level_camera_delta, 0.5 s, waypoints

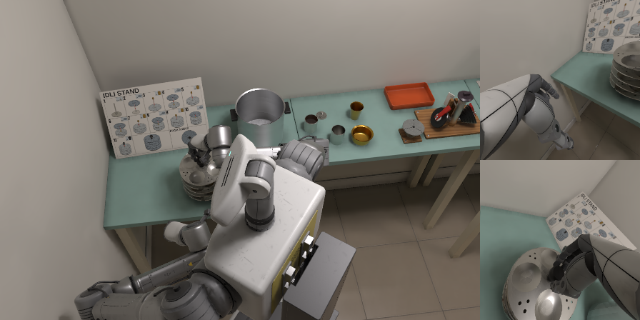R -216 1386 1008, -1 100 -1, -75 0 66, 26, tips 15 26 134, 26 69 136, 7 67 135, -11 47 60. L -264 1418 711, 9 97 25, 94 0 -34, 61, tips 10 1 134, 16 -103 136, 7 -47 80, -11 -44 71. Base. Camera 1564, -4 81 59, 100 5 0

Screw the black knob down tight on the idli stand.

R501500499501538499503t500499500i500502500m500502500r500499500 L500500500t500500500i500500500m500500500r500500500 B500500500
